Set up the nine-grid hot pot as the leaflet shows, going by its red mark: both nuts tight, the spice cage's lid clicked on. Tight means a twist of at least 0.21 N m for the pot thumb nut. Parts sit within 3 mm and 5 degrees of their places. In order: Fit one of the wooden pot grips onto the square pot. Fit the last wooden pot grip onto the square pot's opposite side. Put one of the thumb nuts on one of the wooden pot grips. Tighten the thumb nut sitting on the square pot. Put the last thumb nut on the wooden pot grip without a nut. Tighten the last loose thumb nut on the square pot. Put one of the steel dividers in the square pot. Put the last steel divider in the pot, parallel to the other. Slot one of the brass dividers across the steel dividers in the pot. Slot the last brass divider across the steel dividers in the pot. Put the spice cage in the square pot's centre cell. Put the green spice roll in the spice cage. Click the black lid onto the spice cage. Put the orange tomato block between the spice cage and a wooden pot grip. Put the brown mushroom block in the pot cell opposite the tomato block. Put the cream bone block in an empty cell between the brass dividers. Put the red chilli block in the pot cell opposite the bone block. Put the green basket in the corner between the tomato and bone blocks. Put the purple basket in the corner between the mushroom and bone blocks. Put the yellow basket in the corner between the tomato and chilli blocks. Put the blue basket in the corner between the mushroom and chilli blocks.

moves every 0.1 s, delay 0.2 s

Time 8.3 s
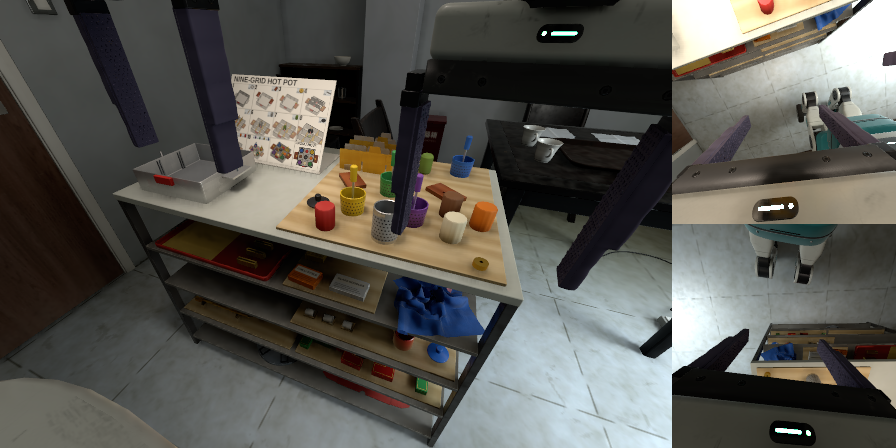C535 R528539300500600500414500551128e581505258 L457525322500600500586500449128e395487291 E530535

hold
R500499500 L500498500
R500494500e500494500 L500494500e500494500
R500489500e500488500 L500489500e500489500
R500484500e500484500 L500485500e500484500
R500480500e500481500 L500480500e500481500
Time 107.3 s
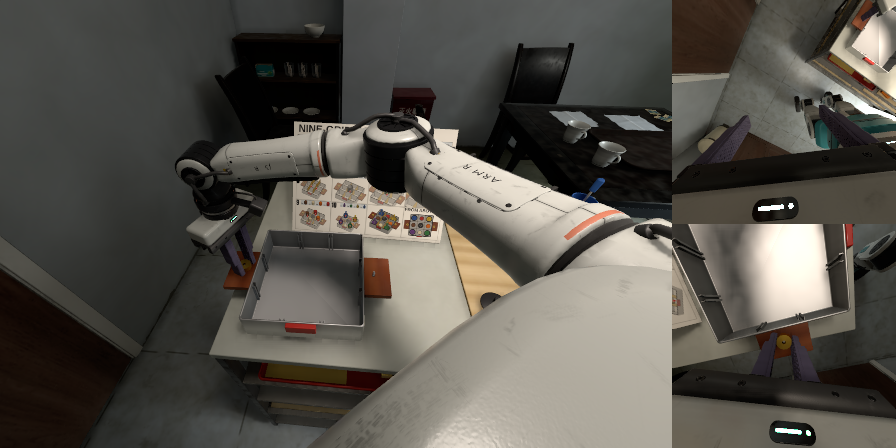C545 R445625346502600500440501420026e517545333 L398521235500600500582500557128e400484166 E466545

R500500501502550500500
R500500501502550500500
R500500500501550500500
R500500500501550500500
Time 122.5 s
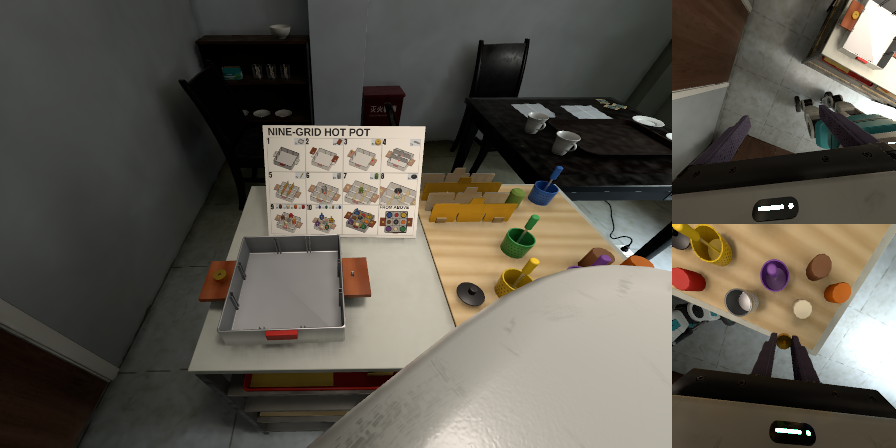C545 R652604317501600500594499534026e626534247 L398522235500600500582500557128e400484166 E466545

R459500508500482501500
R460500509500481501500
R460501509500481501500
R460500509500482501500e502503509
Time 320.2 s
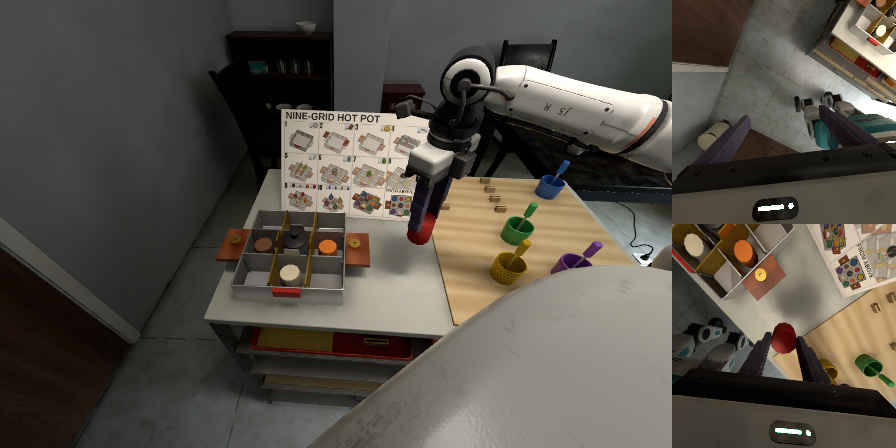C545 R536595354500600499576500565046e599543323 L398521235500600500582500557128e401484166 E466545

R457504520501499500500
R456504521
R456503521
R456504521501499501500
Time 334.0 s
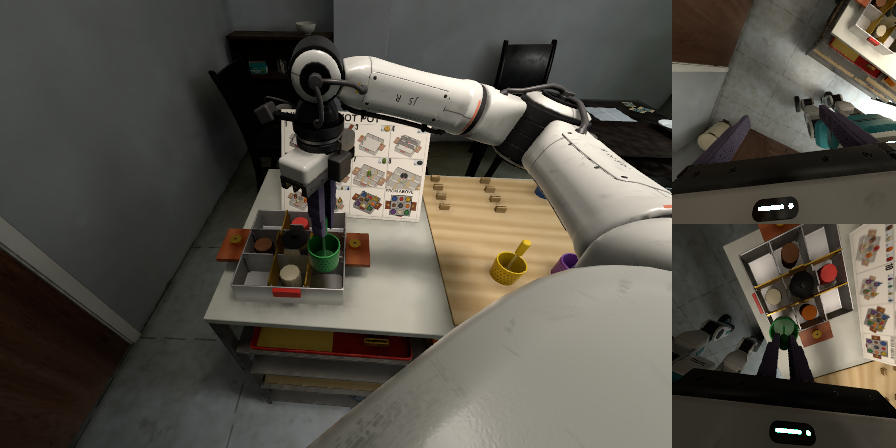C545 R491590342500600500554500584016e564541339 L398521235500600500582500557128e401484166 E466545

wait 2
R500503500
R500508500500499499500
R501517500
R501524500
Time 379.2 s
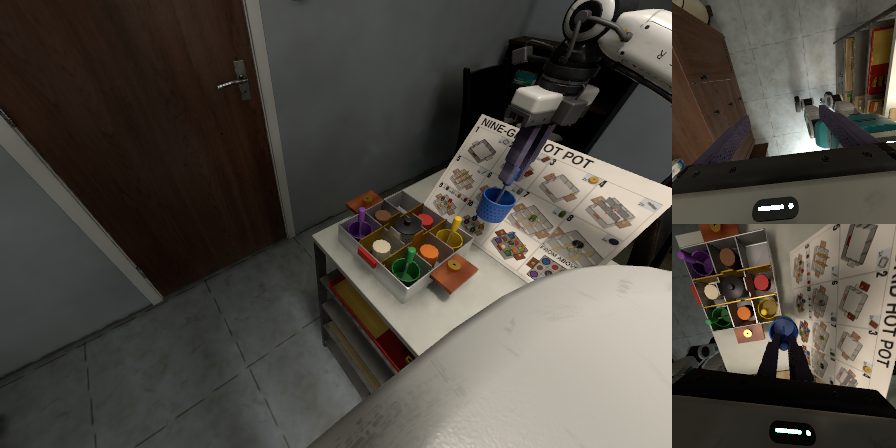C545 R582580372500600499595500532016e612534310 L398521235500600500582500557128e401484166 E466545

R465505531
R466509530501499500500
R467512529501499500500e469504524
R468514528501499500500e468501522
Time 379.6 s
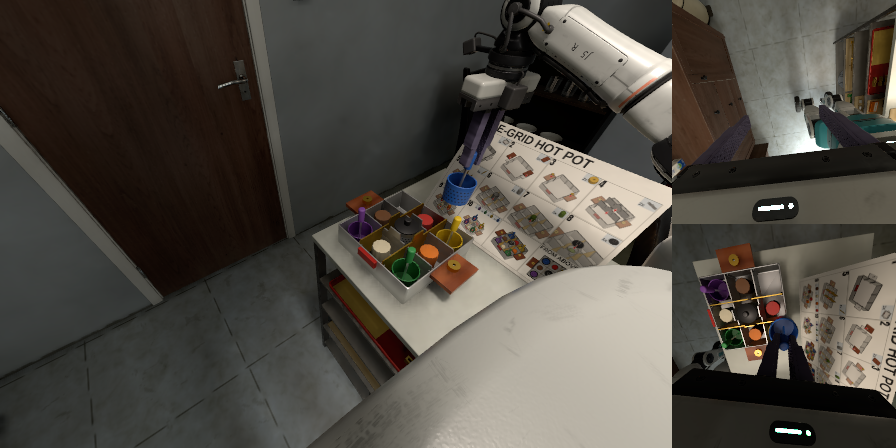C545 R566581386500600499594500534016e597538325 L398521235500600500582500557128e401484166 E466545

R469514527501499500500
R473513524501499500500
R480509518
R488505511
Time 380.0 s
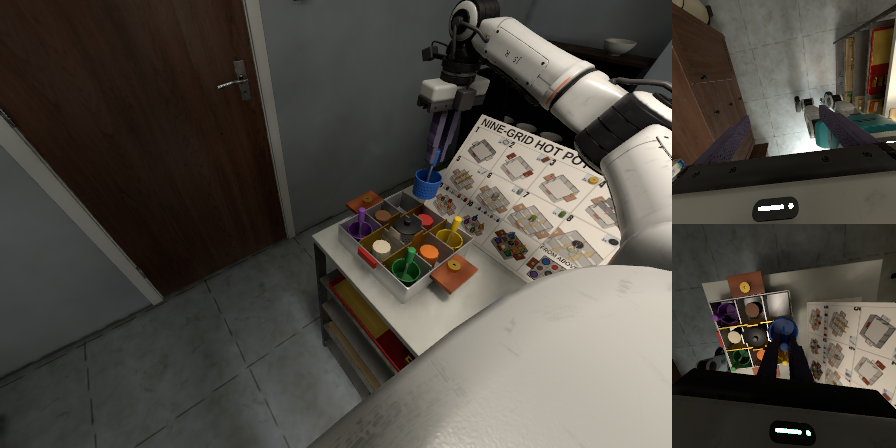C545 R552587398500600499593501536016e582539334 L398521235500600500582500557128e401484166 E466545

R495503506
hold
hold
hold
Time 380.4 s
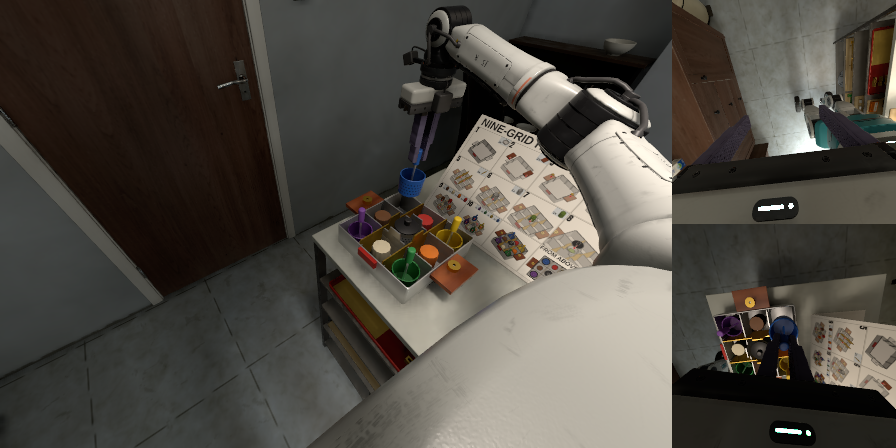C545 R547590402500600500593500536016e577539336 L398521235500600500582500557128e401484166 E466545

hold
R498501500500499500500
R497504501
R496512501500499500500
R497520501500499500500
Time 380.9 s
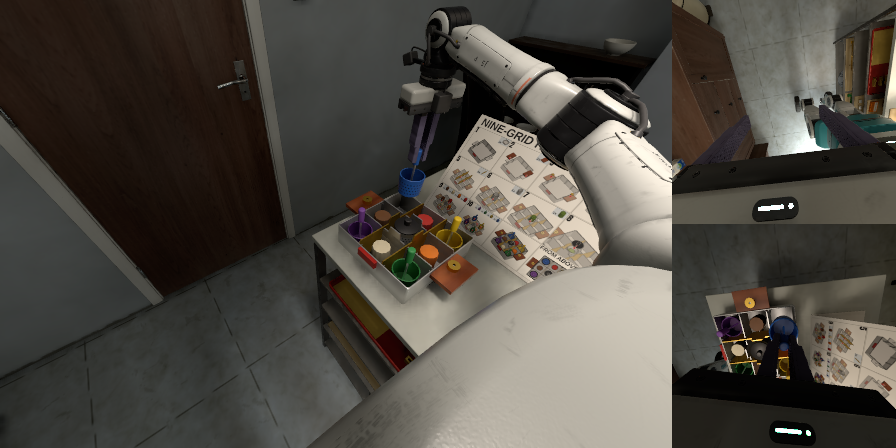C545 R547590403500600500593500537016e577539336 L398521235500600500582500557128e400484166 E466545

R498527501
R499532500
R500533500
R501532500
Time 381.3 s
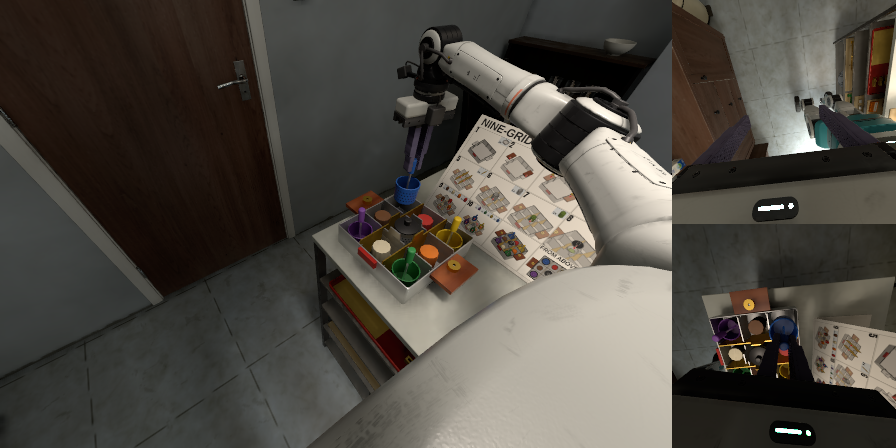C545 R546600403500600500593500538016e577543336 L398521235500600500582500557128e400484166 E466545

R500528500
R500522500
R500514500
R500508500
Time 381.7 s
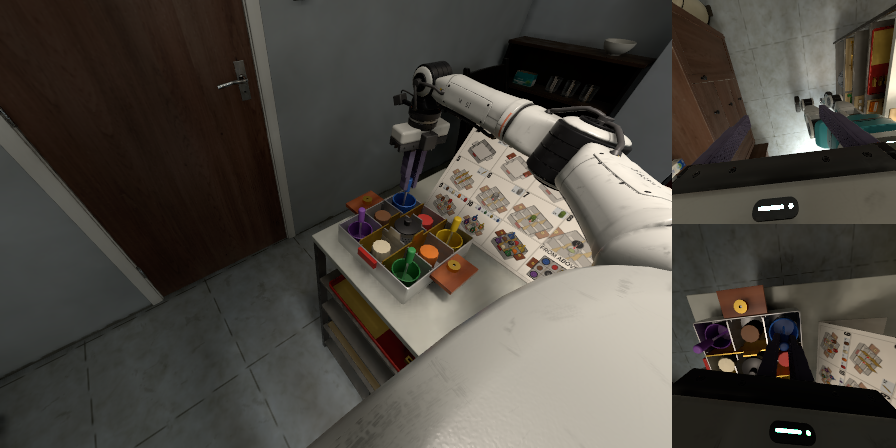C545 R546614403500600500593500538016e577548335 L398521235500600500582500557128e400484166 E466545

hold
hold
R500500500500500500516
hold
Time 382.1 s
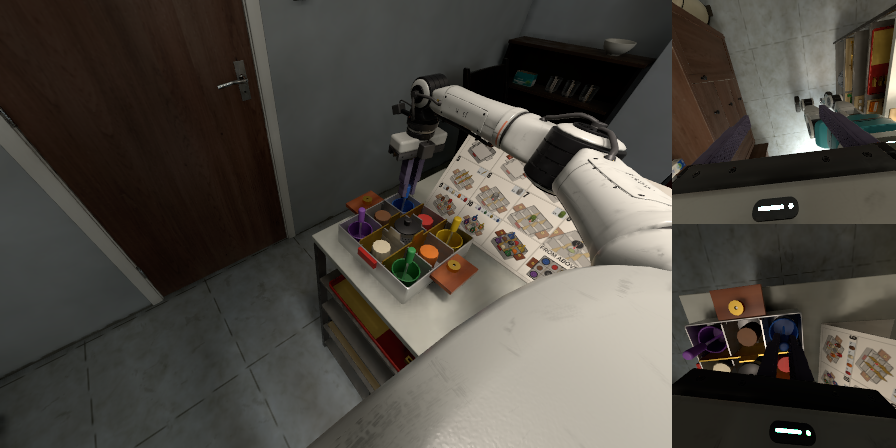C545 R546617403500600500593500538016e577549335 L398521235500600500582500557128e400484166 E466545

hold
hold
hold
hold
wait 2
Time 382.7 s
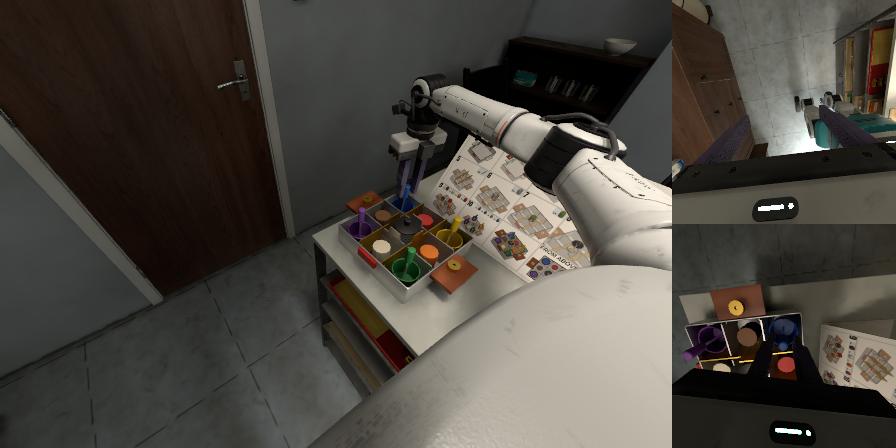C545 R546617403500600500593500538032e577549335 L398521235500600500582500557128e400484166 E466545

R500494500
R500487500500500500540
R498478497500500500540
R496471493500500500540
R494469488500500500540
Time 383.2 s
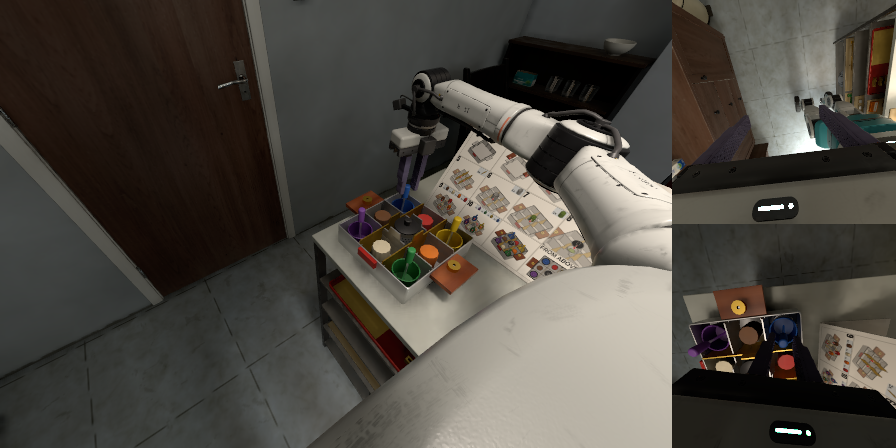C545 R545611402500600500593500538032e578547335 L398521235500600500582500557128e400484166 E466545

R491470483500500500540
R489471480499500500526
R488473478
R489475479
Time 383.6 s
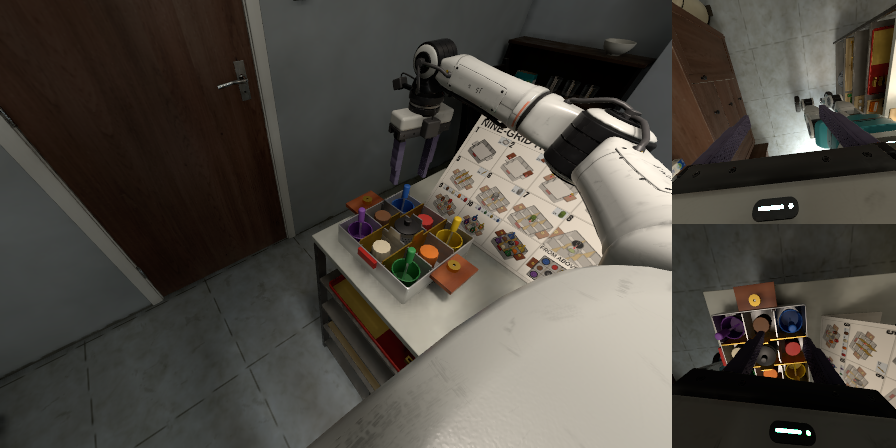C545 R542597395500600500593500538072e582543333 L398521235500600500582500557128e400484166 E466545

R490478481
R493484486
R495490491
R497496496
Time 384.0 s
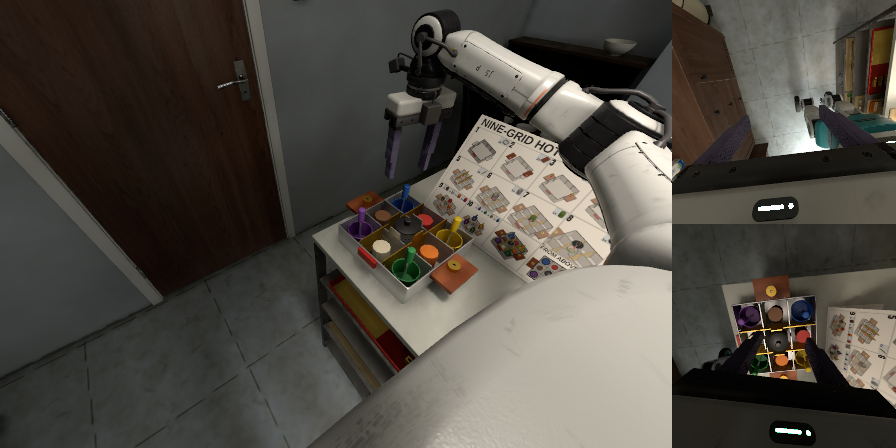C545 R538588387500600500593500538080e585541333 L398521235500600500582500557128e401484167 E466545

hold
hold
hold
hold
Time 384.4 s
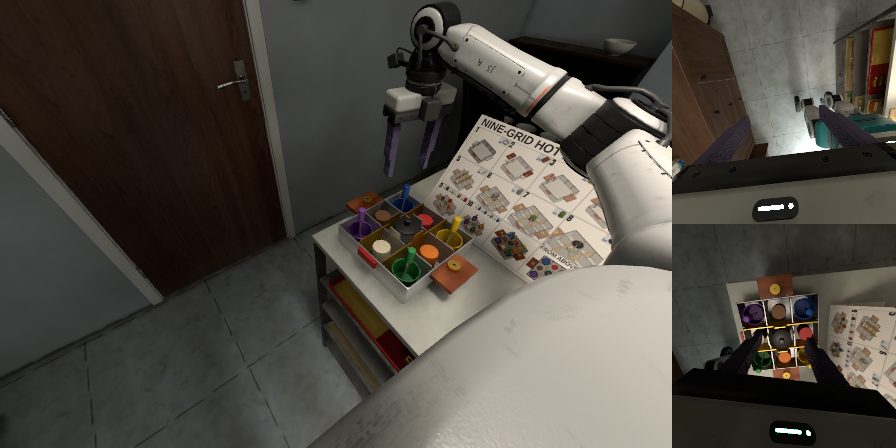C545 R537587386500600500593500538080e585541333 L398521235500600500582500557128e400484166 E466545

hold
hold
hold
hold
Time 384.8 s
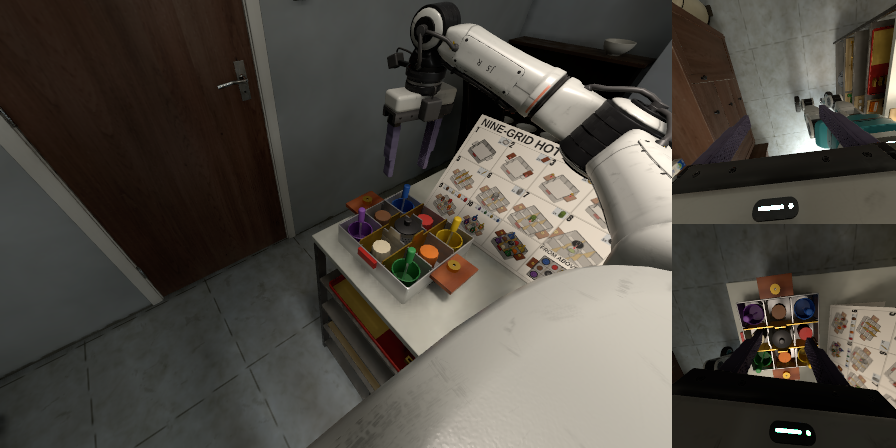C545 R537587386500600500593500538080e585541333 L398521235500600500582500557128e401484166 E466545

hold
hold
hold
hold
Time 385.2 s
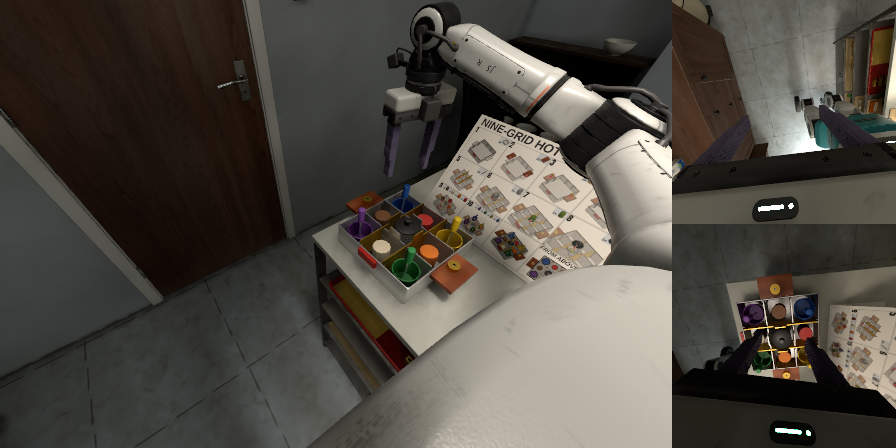C545 R537587386500600500593500538080e585541333 L398521235500600500582500557128e401484166 E466545

done
